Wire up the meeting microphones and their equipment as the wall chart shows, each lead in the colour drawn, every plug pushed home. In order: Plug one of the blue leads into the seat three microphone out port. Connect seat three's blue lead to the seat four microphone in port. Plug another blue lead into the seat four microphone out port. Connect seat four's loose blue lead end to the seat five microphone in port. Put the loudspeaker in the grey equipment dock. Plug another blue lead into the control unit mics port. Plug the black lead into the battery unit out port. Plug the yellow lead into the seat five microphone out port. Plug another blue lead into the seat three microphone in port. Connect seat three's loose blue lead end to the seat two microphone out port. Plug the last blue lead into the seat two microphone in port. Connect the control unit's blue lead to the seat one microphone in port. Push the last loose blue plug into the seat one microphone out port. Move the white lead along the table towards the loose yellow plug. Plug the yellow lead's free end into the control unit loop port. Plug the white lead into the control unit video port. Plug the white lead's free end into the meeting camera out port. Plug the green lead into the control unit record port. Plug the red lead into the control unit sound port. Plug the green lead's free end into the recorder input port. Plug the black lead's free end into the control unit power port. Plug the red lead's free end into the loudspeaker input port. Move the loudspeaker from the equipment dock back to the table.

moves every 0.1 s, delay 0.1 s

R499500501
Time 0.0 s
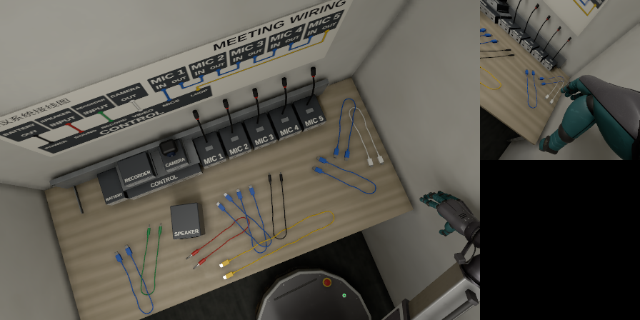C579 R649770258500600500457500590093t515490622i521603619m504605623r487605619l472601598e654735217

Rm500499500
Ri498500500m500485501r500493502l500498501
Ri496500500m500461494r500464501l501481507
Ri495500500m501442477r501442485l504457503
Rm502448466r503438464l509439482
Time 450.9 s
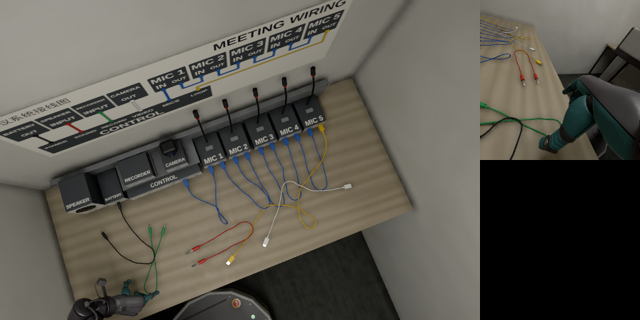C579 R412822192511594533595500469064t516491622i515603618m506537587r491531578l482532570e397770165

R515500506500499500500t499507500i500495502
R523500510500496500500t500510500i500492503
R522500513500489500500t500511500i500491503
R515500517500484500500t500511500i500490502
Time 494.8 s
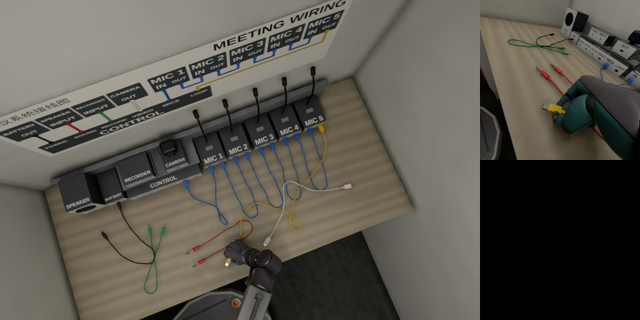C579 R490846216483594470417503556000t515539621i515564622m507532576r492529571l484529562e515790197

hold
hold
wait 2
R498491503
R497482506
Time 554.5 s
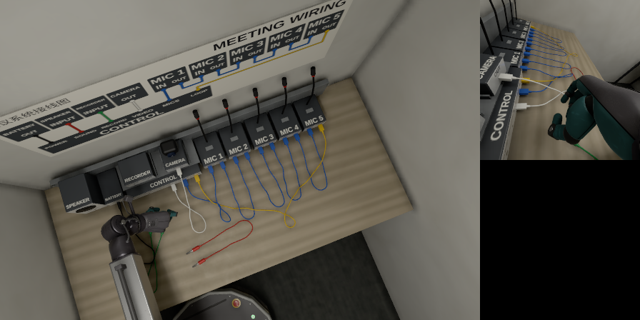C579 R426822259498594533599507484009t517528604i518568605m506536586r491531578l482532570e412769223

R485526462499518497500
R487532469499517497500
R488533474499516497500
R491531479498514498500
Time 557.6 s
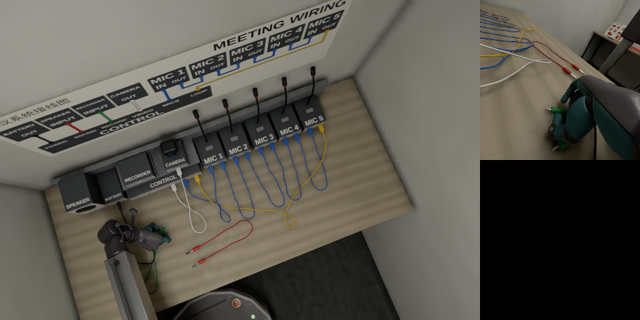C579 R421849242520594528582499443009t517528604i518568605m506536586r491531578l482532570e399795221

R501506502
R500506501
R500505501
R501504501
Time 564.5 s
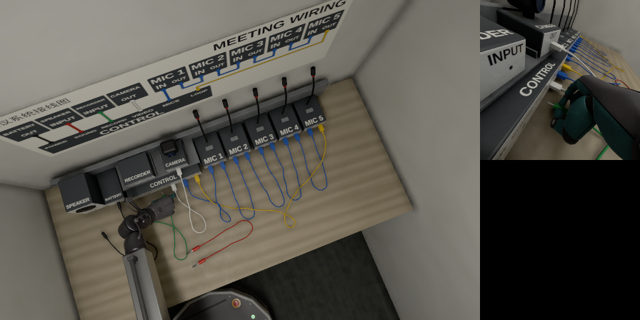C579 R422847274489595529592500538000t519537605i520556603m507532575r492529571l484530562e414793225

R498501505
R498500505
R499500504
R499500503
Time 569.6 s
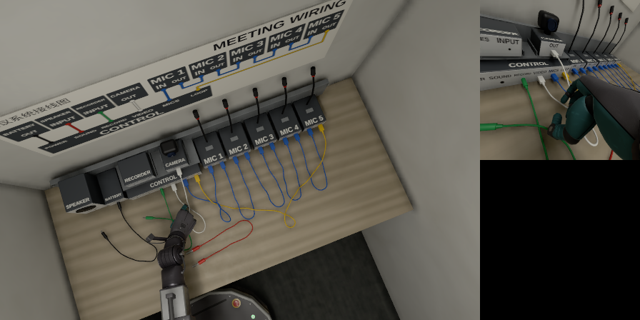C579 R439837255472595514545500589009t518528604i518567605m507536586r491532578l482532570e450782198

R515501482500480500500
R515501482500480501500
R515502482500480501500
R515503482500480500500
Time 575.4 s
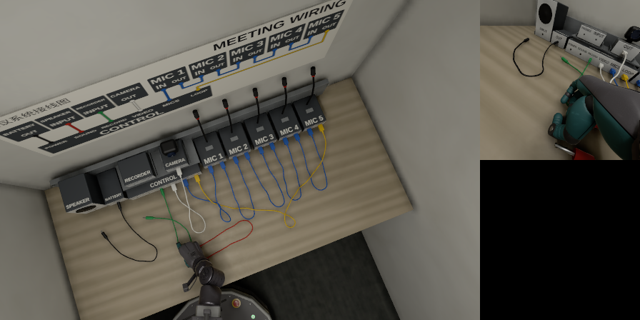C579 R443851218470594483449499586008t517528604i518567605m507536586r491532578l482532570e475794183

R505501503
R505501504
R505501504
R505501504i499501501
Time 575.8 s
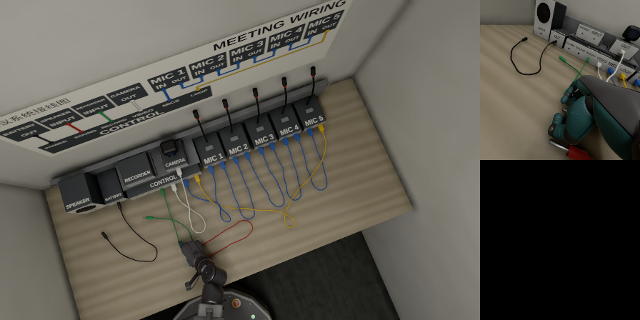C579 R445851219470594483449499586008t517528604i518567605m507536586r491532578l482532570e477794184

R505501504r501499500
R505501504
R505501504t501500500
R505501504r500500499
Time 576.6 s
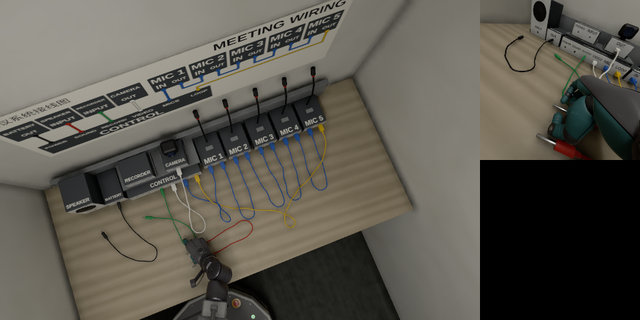C579 R449851221470594483449499586008t518529604i518567605m507536586r492531578l482532570e480794186

R505501504
R505500504
R505500504i499500500
R505501504
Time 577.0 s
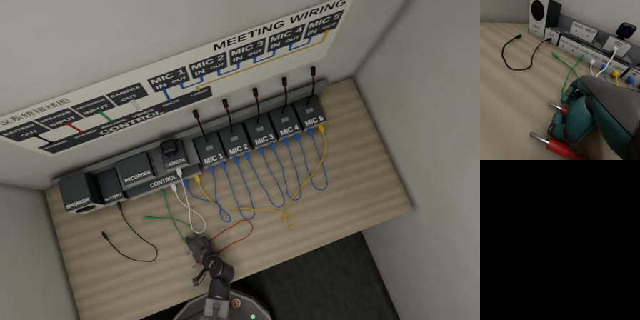C579 R451851222470594483449499586009t518529604i518569605m507536586r492531578l482532570e481794187

R505501504i500499500
R505500504
R505500504
R505501504
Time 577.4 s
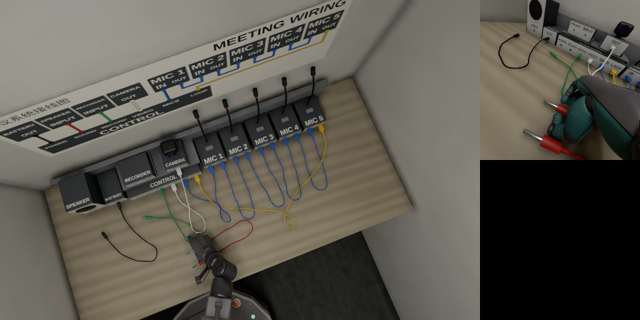C579 R454851224470594483449499586008t518528604i518568605m507536586r492531578l482532570e484794189

R503502502
R501503501
hold
hold
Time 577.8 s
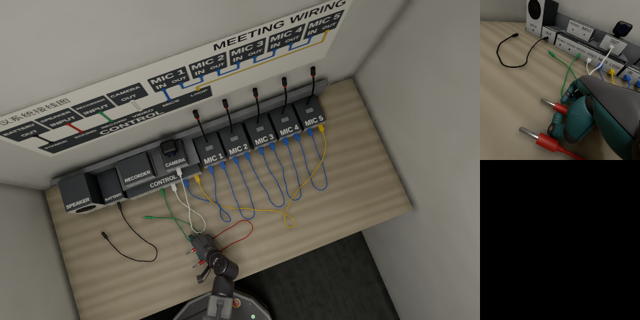C579 R454852225470594483449499586008t518528604i518568605m507536586r492531578l482532570e484795189

Rt500501500i500499500
Rt499504500i500496500
hold
Rt499504500i500496500
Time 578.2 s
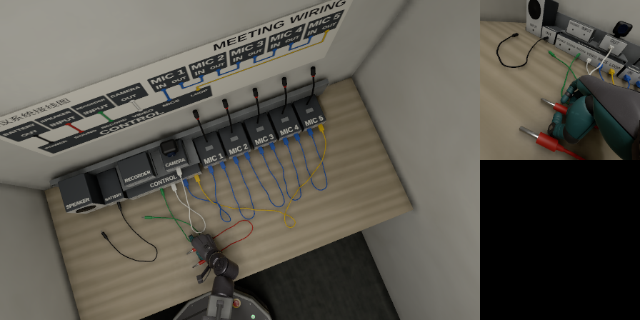C579 R454852225470594483449499586005t518531604i518566605m507536586r492531578l482532570e484794189

Ri501496500
Ri501496499
Rt500502500i500496499
Ri500496500
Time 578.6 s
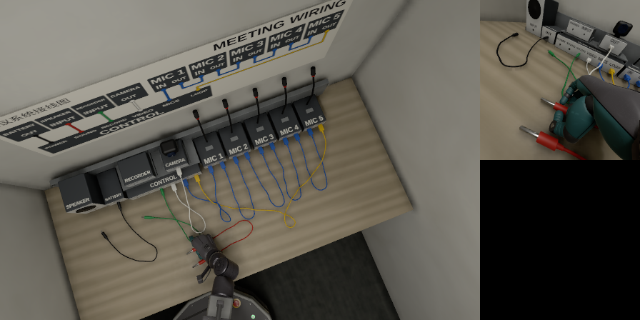C579 R455852224470594483449499586000t518533603i519562604m507536586r492531578l482532570e484795189

Rt500502501i500496500
Rt500500501i500500501
R499502501t500506497i501493496m500500499r500499498l500500499
Rt501514492i503486490m500498496r500499496l501499496
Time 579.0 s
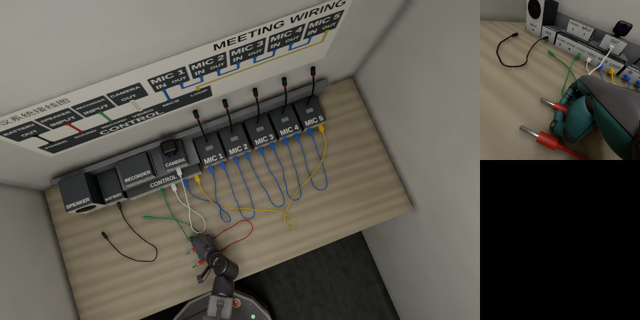C579 R455852224470594483449499586000t518534603i519560604m507536586r492531578l482532570e484795189

Rt502519488i504482486
Rm500498496r500499496l502499496
Rt503521488i504482487m500498496r500499496l502500496
Rm500499496r500499496l501500496
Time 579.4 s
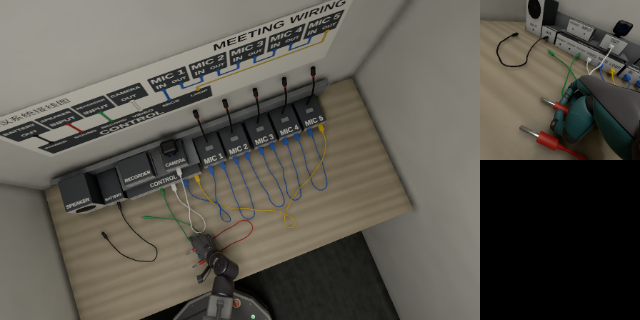C579 R455852224470594483449499586000t518536603i519558602m507533581r492530574l483531565e484795189

Rt502520487m500499496r500499496l501499496
Rm500499496r500499496l501498501
hold
hold
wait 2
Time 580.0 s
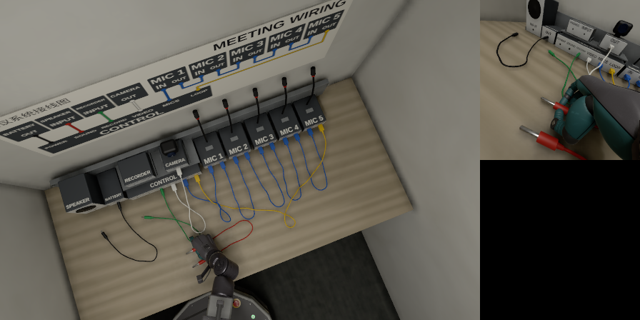C579 R455852224470594483449499586000t518537604i519558603m507532576r492529571l484529563e484795189

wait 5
R499491501
R499479502500501500500
R498469503500505500500
R497466506500511500500
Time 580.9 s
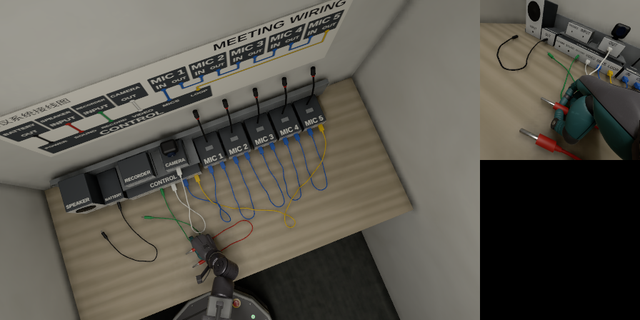C579 R454846225470594483450499587000t518537604i519558603m507532576r492529571l484529563e484788188

R497465514500516500500
R497466521500518500500
R498466527500519501500
R497466529500520501500
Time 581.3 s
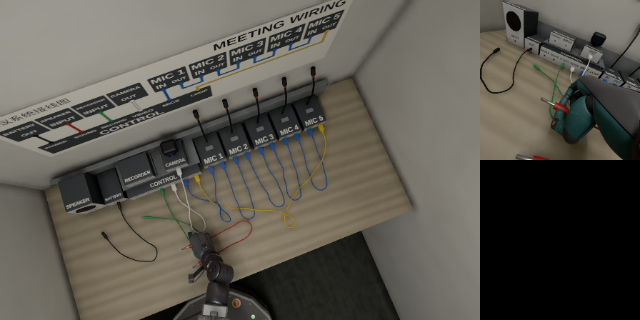C579 R453831231467594490471500596000t518537604i519558603m507532576r492529571l484529563e479776188

R494468528500519500500
R489469525501519500500
R482474520501520500500
R476481515500520500500
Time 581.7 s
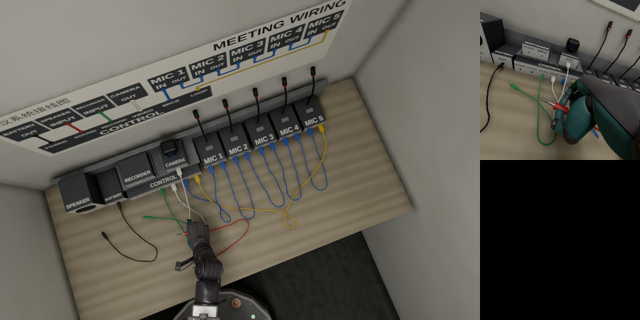C579 R450818242465594500498499600000t518537604i519558603m507532576r492529571l484529563e470766191

R471491510500520500500
R471500506500519500500
R472506501500519500500
R474509498500520501500
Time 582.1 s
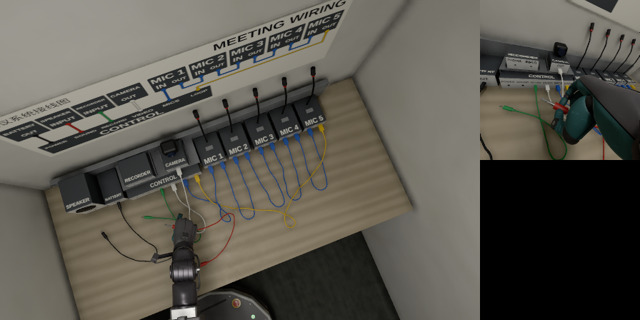C579 R440815246467594508522499598000t518537604i519558603m507532576r492529571l484529563e458764190

R476513501500520501500
R477517507501520500500
R478521512501520500500
R480524514500520500500
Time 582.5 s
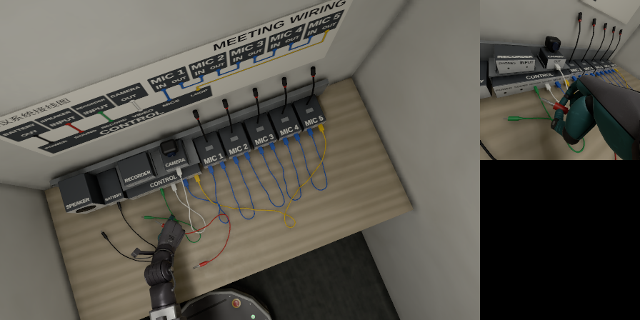C579 R428821247470594519551499586000t517537604i519558603m507532576r492529571l484529563e438770190

R483527515500520500500
R485529513500520500500
R485529513500520500500
R484530513500519500500
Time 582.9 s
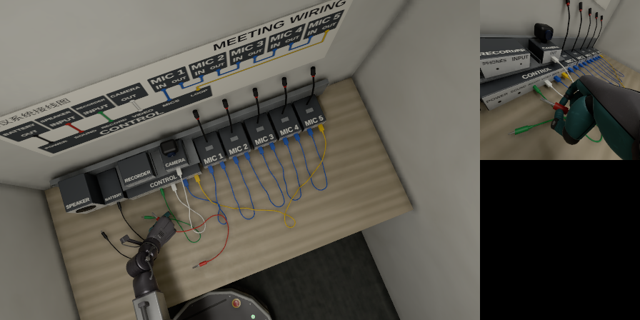C579 R421832253477594527573499568000t517537604i519558603m507532576r492529571l484529563e424781198

R485529514500519500500
R485527516500519500500
R486522520500514500500
R488516522500508500500
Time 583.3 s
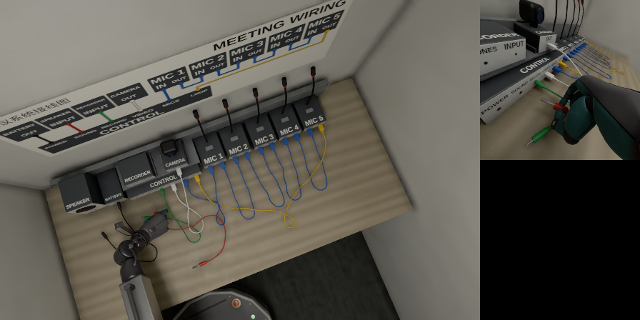C579 R416843258484593532588498548000t517537604i519558603m507532576r492529571l484529563e413789205

R492510519
R494505515499501501500
R498502508
hold
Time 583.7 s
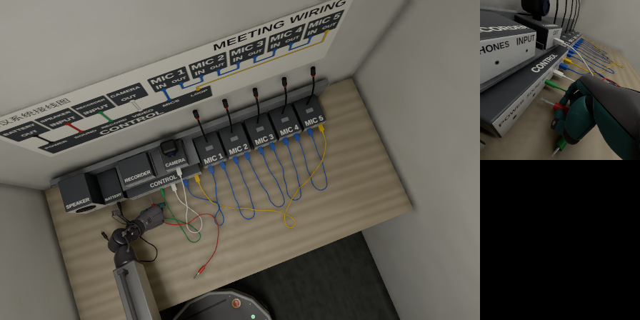C579 R412848266486594532591499542000t517537604i519558603m507532576r492529571l484529563e407794215

hold
hold
R500500501
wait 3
R500500501500501500500
R499500503500503500500
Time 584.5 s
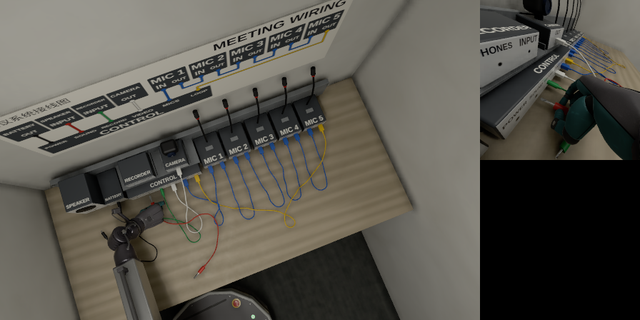C579 R412848266486594532591499542000t517537604i519558603m507532576r492529571l484529563e407794216

R498500504500504499500
R498500505
R498500505
R499500504
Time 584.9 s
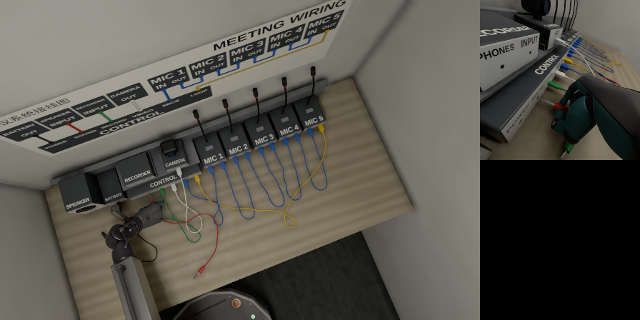C579 R411848268488594533592499538000t517537604i519558603m507532576r492529571l484529563e405794217

R500500504
R500500504
R499500503
R499500503
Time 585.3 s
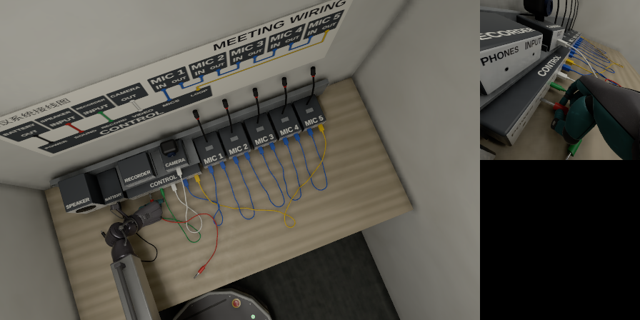C579 R411848269488594533592498538000t517537604i519558603m507532576r492529571l484529563e404794219

R499500503
R499500503
R499500504
R499500505
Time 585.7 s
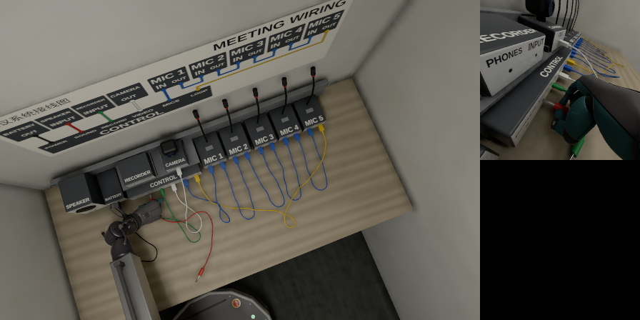C579 R410848270488594533592498538000t517537604i519558603m507532576r492529571l484529563e404794220

R499500505
R499500505
R499500505
R498500505
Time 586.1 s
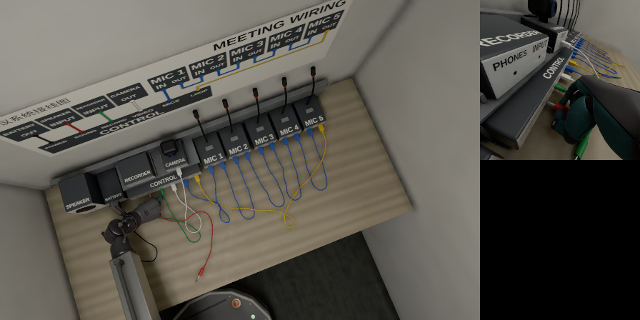C579 R409848272488594533592498538000t517537604i519558603m507532576r492529571l484529563e403794222

R498500505
R498501506
R498501506
R498500506
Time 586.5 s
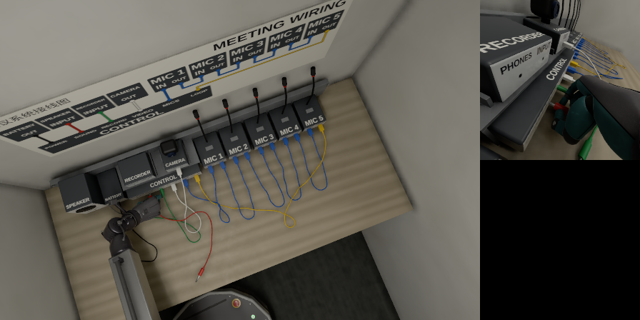C579 R409848274488594533593498538000t517537604i519558603m507532576r492529571l484529563e402794223

R498500507
R498501507
R498501507
R498501507
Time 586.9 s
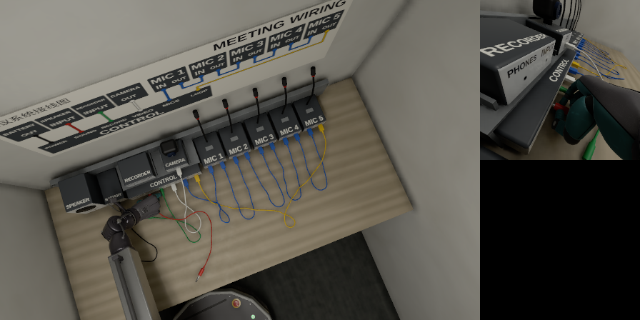C579 R408848275488594533593498538000t516537604i519558603m507532576r492529571l484529563e402794225

R498501508
R498500508
R498500507
hold
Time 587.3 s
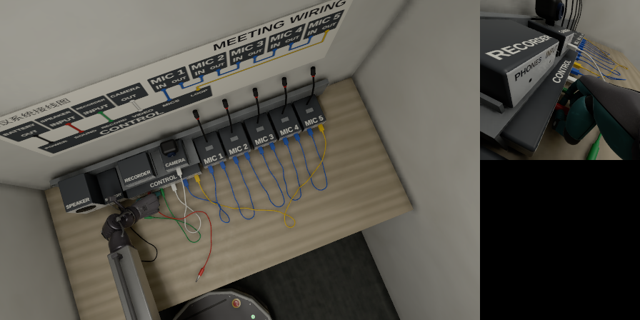C579 R408848277488594533593498538000t516537604i519558603m507532576r492529571l484529563e401794226

hold
R499501504t504515490i503486491r500500498l500500501
R500501503t502505497i501495497r500500499
R500501502t500499500i500501500r499500500l501500500
Rr500500501l501500500
R500501502499500500500t500499499r500499500
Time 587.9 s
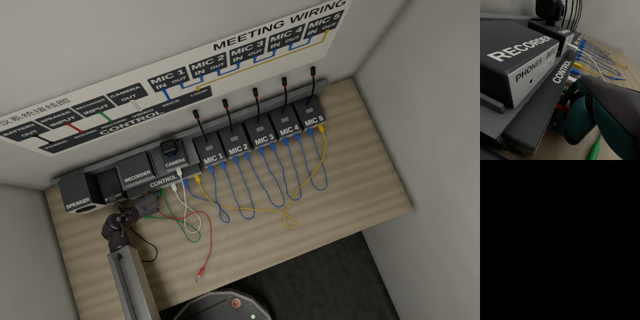C579 R407848277488593533593498538000t515536605i519560603m507532576r492529571l483529563e401794226

R501500501t500499499i499500500r500500499
R501495498t500497499i499502500r500500499
R502488496t501493501i499507501m500501503r500501502l500501502
R503483494t502492501i499508502m500501505r500501503l499501504
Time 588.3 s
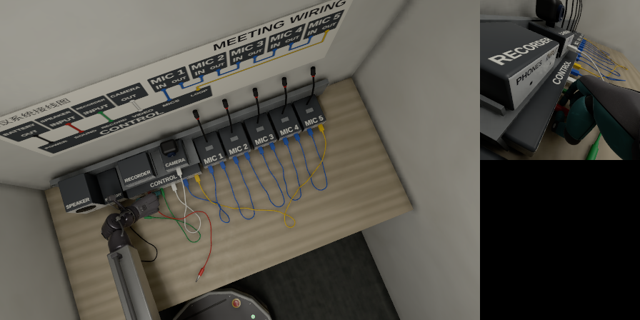C579 R408845276488594533593499538000t515532604i518562603m507532576r492529572l483529563e402792226

R503482494t502495500i499505501m500500505r499501503
R502488496t502499499i500502501m500501505r499501503l499503505
Rl500502504
Rm500501503r500501502l500502504
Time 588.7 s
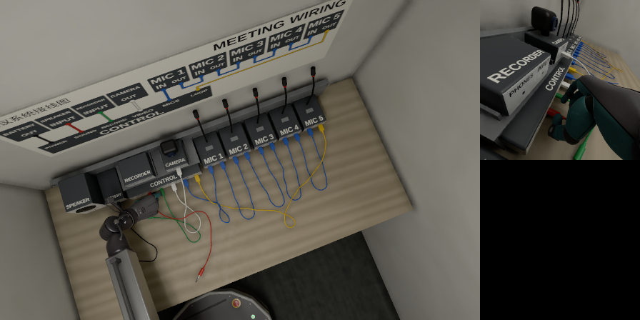C579 R409840274488594533593499538008t517528604i518568605m507533583r491530576l482531568e402788224

Rm499503504r500501502
R501500499l500501502
R503500491500498500500m500501502
R504500483500494500500m500501501
R505500483500488500500
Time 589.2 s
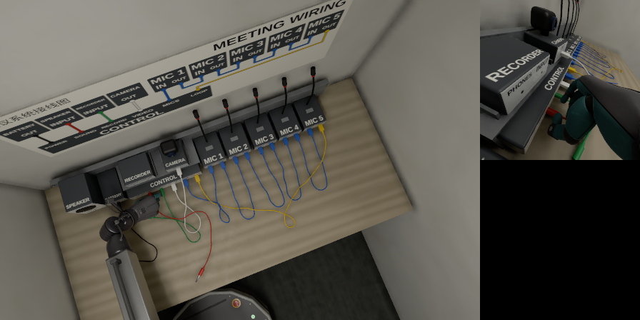C579 R409840273488594533592499539009t517528604i518568605m506536586r491531578l482532570e403788222

R504500488500484500500
R504500491500481501500
R503500492500481501500
R504500492500481500500
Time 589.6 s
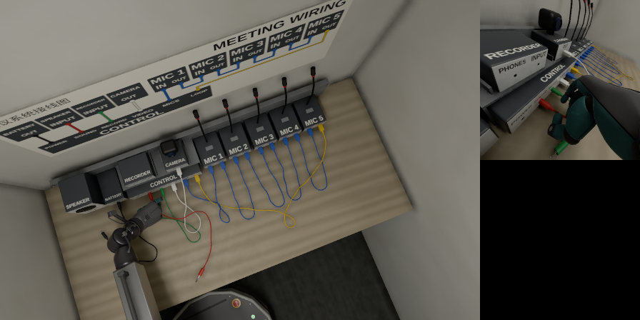C579 R410840267481594529582499557009t517528604i518568605m506536587r491531578l482532570e411787213

R503501492499481500500
R504502491499480500500
R504502492500480500500
R503502492500481500500
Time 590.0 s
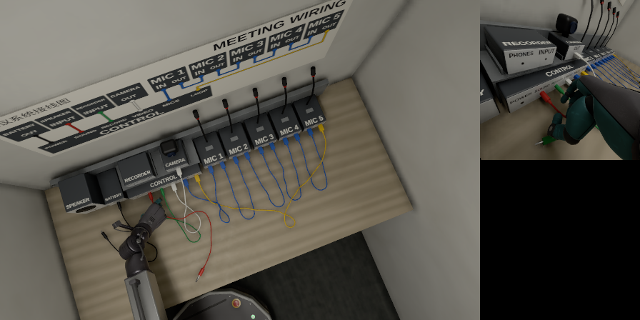C579 R411841262473594521560499580009t517528604i518568605m506536587r491531578l482532570e423787206

R503502492500481501500
R502503492499481501500
R503504492499481500500
R503505493500481500500
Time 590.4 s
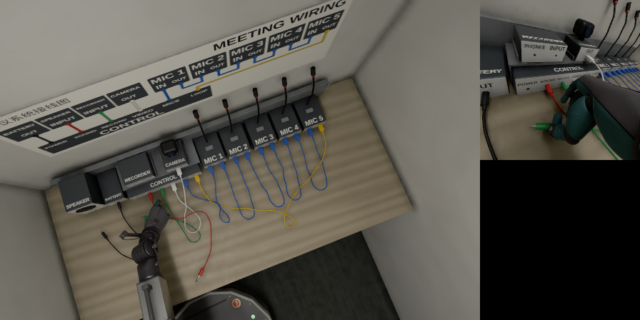C579 R412842259468594514539500592009t517528604i518568605m506536587r491531578l482532570e430787204

R503505493500480500500
R502505493500480500500
R502504494500482500500
R502502497500488500500
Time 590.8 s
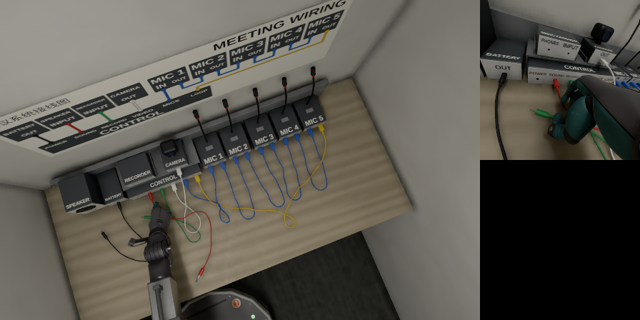C579 R413844255466594504509500600009t517528604i518568605m506536587r491531578l482532570e439789204

R501501499
hold
hold
hold
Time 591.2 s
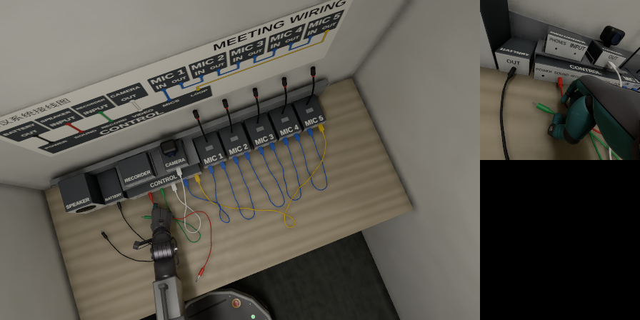C579 R414844254466594501502500600009t517528604i518568605m506536587r491531578l482532570e441789204

R499501501
R497501501
R495502501500501500500
R494502501
R494503500
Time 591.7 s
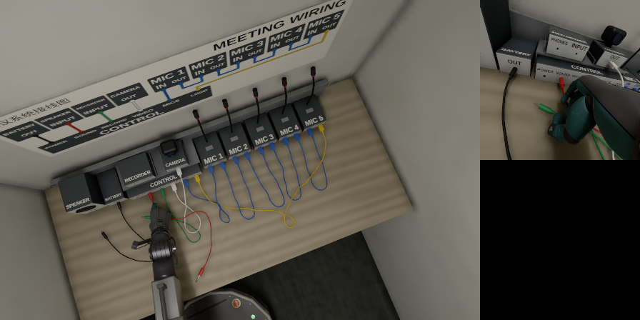C579 R412845254466594501503500600009t517528604i518568605m506536587r491531578l482532570e439790204

R495503500
R495503501500501500500
R495502501
R495502501
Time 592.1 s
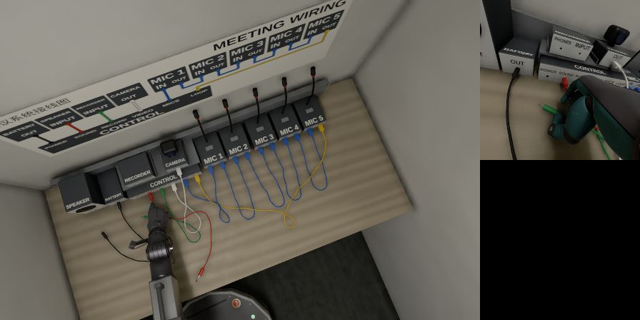C579 R409846254466594502504500600009t517528604i518568605m506536587r491531578l482532570e437791204

R495502500
R495503500500501500500
R495503500
R495503501
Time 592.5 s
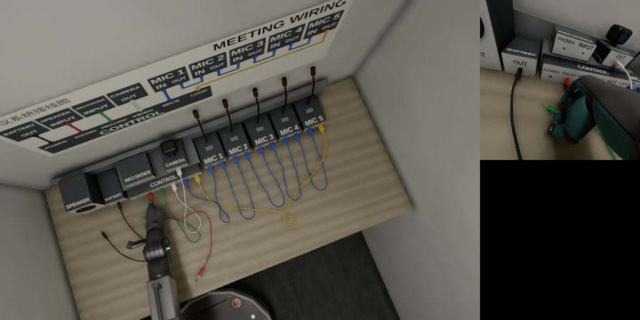C579 R407847254466594502505499600009t517528604i518568605m506536587r491531578l482532570e435792204

R495503501
R495503501
R496504501
R497505501
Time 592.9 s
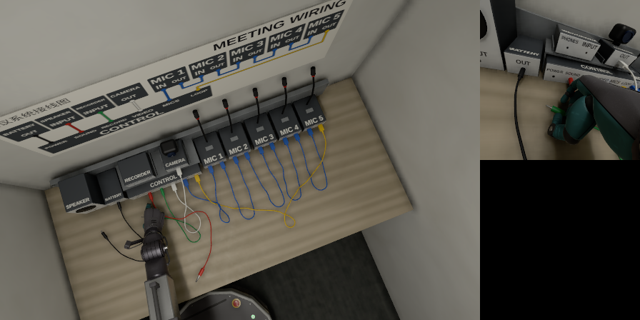C579 R405848254466594502505499600009t517528604i518568605m506536587r491531578l482532570e433793204

R499506500
R500506500
R500505501
R500505501
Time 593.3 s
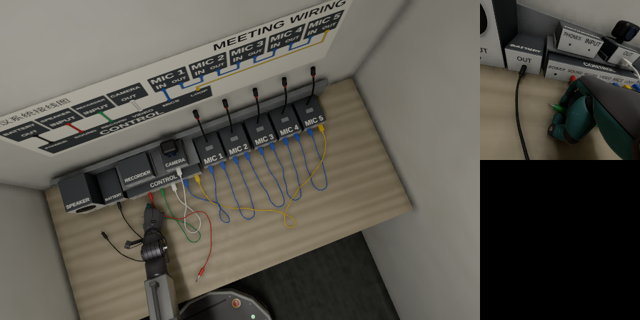C579 R405851254466594502505499600009t517528604i518568605m506536587r491531578l482532570e433795204

R500504501
R500503500
R500503500
hold
